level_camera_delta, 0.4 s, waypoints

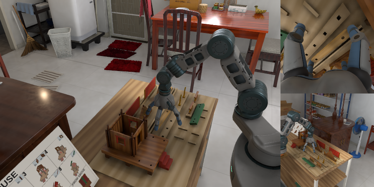R 107 797 925, 0 100 0, -88 0 48, 160, tips 0 -94 157, 88 0 159, 0 93 157, -88 0 159. Base. Camera 870, -1 57 82, 100 2 0

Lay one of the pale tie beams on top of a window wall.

R488421464500543501500t500500500i491500503m500500500r509500503 B500500500
